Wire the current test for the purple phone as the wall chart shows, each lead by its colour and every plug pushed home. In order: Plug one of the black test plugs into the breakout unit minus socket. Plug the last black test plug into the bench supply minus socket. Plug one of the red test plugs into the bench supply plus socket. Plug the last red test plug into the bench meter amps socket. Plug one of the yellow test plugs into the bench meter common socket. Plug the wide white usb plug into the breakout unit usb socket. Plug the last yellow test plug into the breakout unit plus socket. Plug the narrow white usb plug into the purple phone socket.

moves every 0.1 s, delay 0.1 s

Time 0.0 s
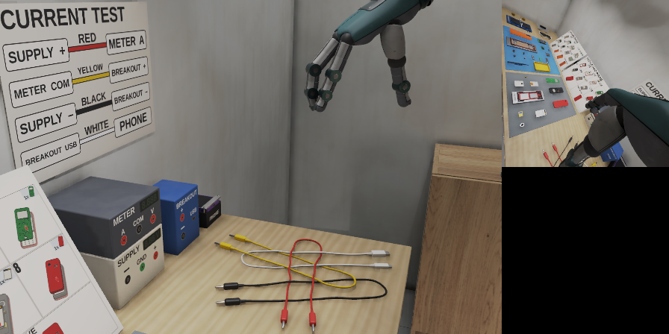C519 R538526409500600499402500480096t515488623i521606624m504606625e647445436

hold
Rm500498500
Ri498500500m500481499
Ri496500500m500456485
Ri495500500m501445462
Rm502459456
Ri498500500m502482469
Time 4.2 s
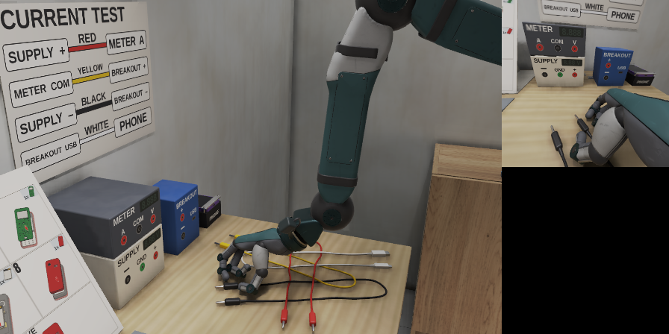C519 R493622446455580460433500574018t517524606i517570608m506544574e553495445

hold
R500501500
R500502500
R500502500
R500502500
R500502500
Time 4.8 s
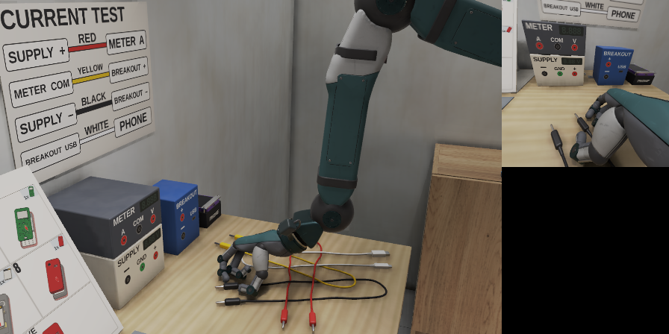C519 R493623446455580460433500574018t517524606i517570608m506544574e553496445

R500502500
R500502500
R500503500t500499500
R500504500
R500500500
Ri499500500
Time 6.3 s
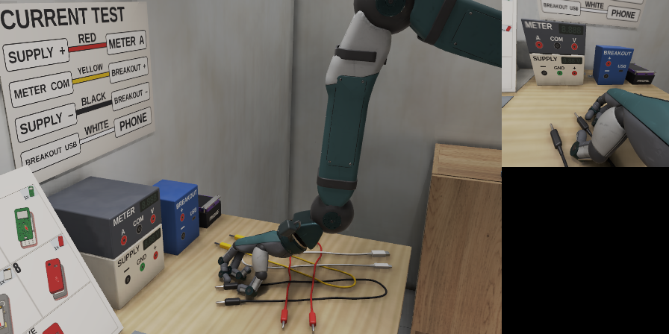C519 R493623446455580460433500574013t517527606i517566608m506544574e553496446

Rt500502500
Rt500502500i500495500
Rt500503500i500495500
Rt500503500i500495500
Rt500504500i500495500
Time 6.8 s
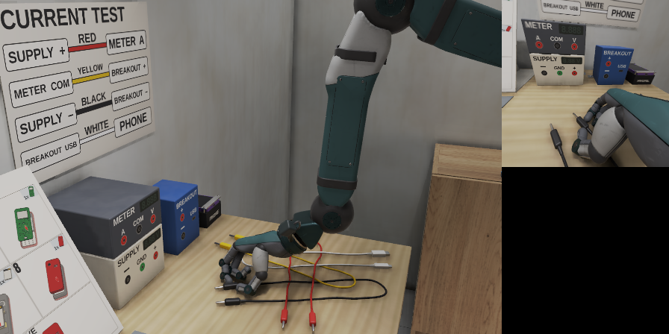C519 R493623446455580460433500574006t517531606i518560608m506544574e553496446

Rt500501500i501495500
Rt501501499i501497498
Rt501504497i501495496m500500497
Rt501507497i501495496
Rt500502499i500499499m500500497
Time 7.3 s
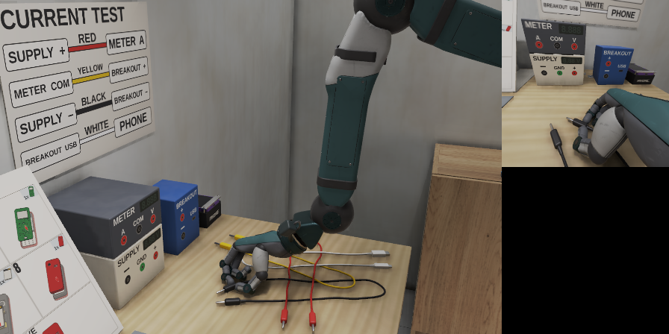C519 R493623446455580460433500574001t518533605i519556607m506544572e553496446

Rt500503499i501496499m500500497
Rm500500497
Rt500503499m500500497
Ri500495498m500500497
hold
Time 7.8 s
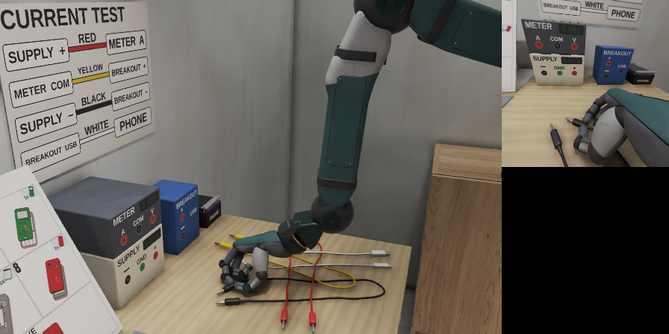C519 R493623446455580460433500574001t518534606i519556608m506544568e553496446

Rm500500497
hold
hold
Rm500501498
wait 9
Rt500506497i501493496
R500499500499501500500t501507497i502492496
R500491501t501508496i502491495
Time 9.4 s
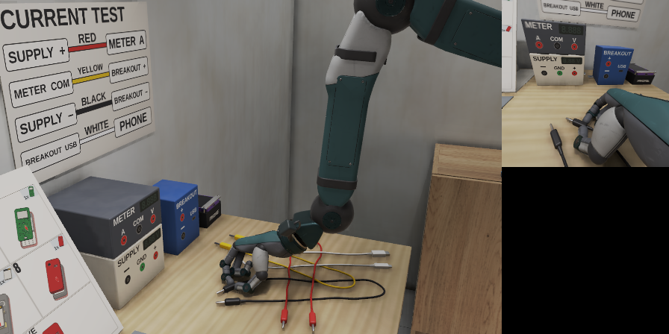C519 R493623446455580460433500574001t518534606i519556608m506545563e553496446

R499481502498502500500
R498476508493507498500
R497476513487513496500
R496478516484516496500
R495482517484517496500
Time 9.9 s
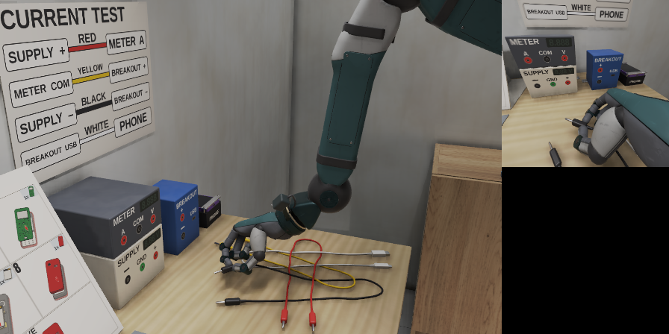C519 R492613449452576456442510581001t518534606i519556608m506545563e558487447

R495484518484518496500
R495485518485518497500t501510495i502490494
R496490518485518497500t501512494i502488493
R496496518485519496500t501513493i500487492
R495503518486519496500t502515492i500485490
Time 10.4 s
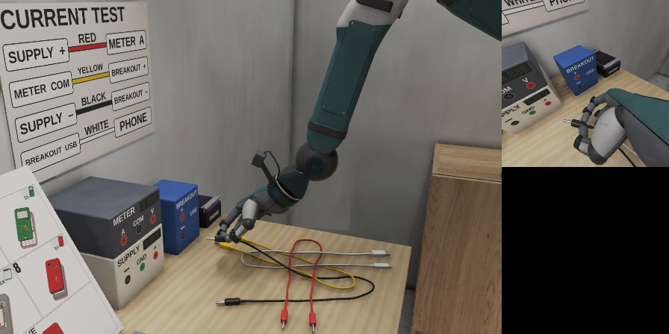C519 R490605458441566453473539588000t517535606i522555608m506545563e563480449

R495509518486519496500t504516491i503483489
R496515518486520496500t504517490i503483488
R496517518487520497500
R493516519488519497500
R489515519489518497500
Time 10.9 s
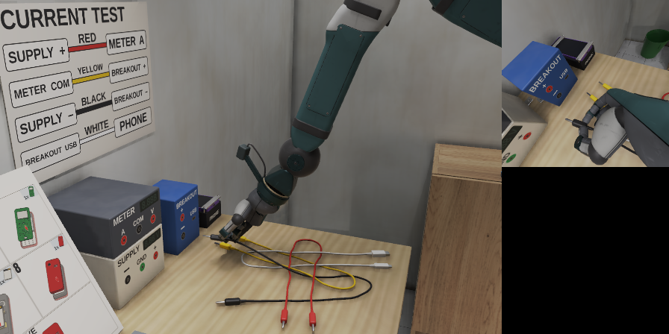C519 R486610468428558461509563577001t517534606i518556609m506545563e561484453

R486512517492513497500
R483507513496507498500
R485503509499503500500t503516491i504484489
R489501506t503517490i504483488
R495500503t502513493i503487491m500501499
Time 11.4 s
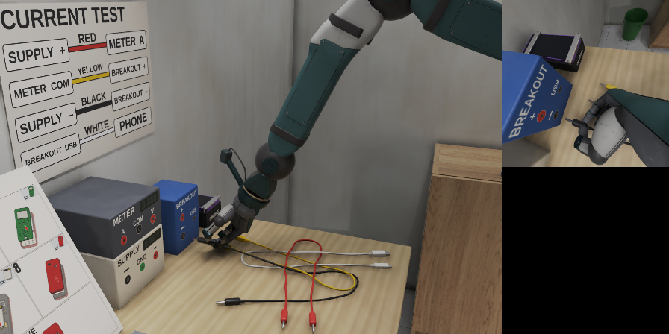C519 R478615476423556469526571565001t517534606i518556609m506545563e557492456

R498500501t502509496i502490494
hold
Rt502508496i502491494
hold
hold
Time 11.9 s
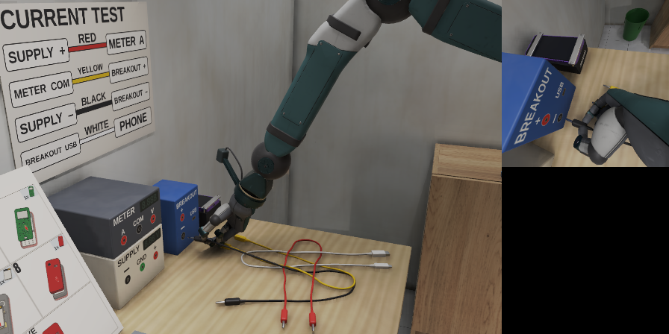C519 R477615477423556469526571565001t518534607i518556609m506546562e557493457

R498501500501499502500
R496501501502499504500
R495501502
R495501501
R496500501500500501500
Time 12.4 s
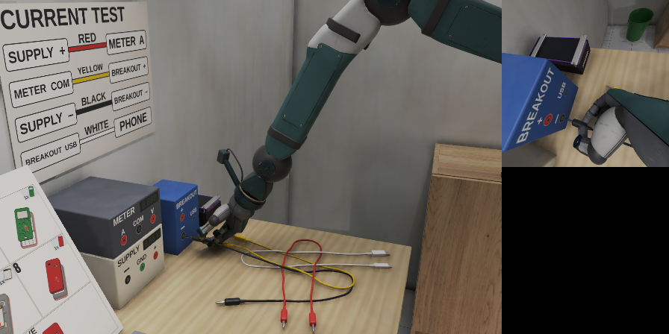C519 R476616477421554470523571567001t518534606i519555608m506546562e557494457

R497500501
R496500501
R496500502
R495500502
R495499502
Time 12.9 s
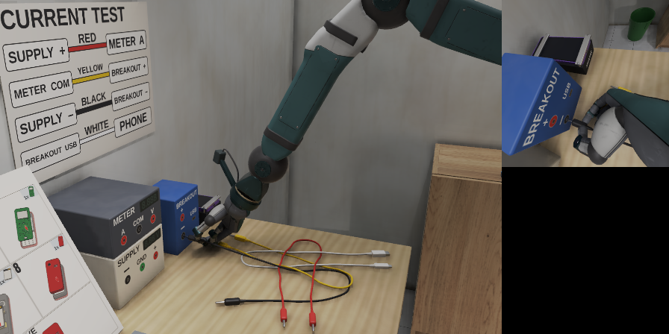C519 R474616478421553470522571567002t518534606i519556608m506546562e556495457

R495499502t501510495i502490494m500499501
R494500502t501512494i502488492
R494499502t502514493i503487491
R493499503t502515492i502485490
R492499503t503517491i502484489
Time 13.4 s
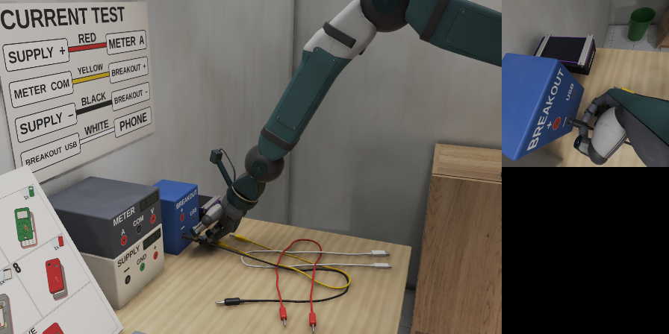C519 R472616479421554470523571567001t517534606i520556608m506545563e556496457

R492499502t504517490i504483488
R490499503
R490500503
R492500502
hold
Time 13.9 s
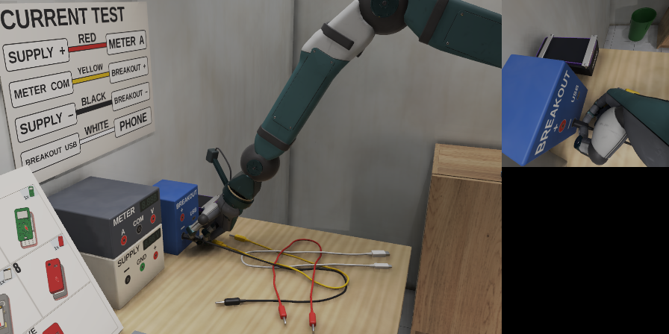C519 R470616479421554470523571567001t517534606i519556608m506545563e555497458

hold
R494500502t501509495i502491495
R495500501t500501500i500499500
R496500500500499500500t500498500i500502500
R498499501t501495500i499504500
